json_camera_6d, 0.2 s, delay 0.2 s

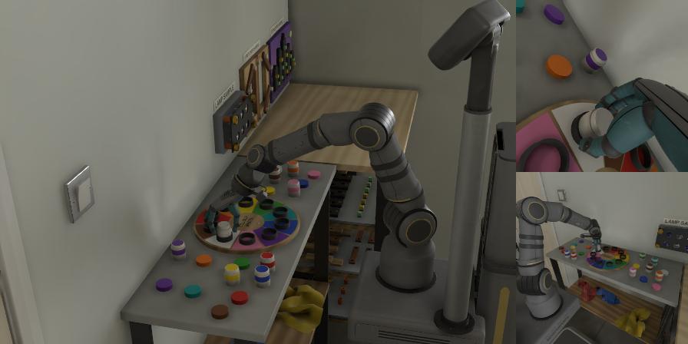R -87 148 1781, 3 90 44, -100 6 -5, 39, tips 12 14 105, 18 66 106, 3 65 105. Base. Camera 952, -4 -90 -44
{"arm": {"position": [-0.087, 0.148, 1.781], "rotation": [0.069, 0.438, -0.896, -0.997, 0.060, -0.048], "gripper": 0.039, "thumb": [0.012, 0.014, 0.105], "index": [0.018, 0.066, 0.106], "middle": [0.003, 0.065, 0.105]}, "base": [0.000, 0.000, 0.000]}

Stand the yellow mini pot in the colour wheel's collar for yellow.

{"arm": {"position": [-0.088, 0.142, 1.779], "rotation": [0.069, 0.438, -0.896, -0.997, 0.060, -0.048], "gripper": 0.048, "thumb": [0.012, 0.009, 0.105], "index": [0.017, 0.071, 0.106], "middle": [0.003, 0.070, 0.105]}, "base": [0.000, 0.000, 0.000]}
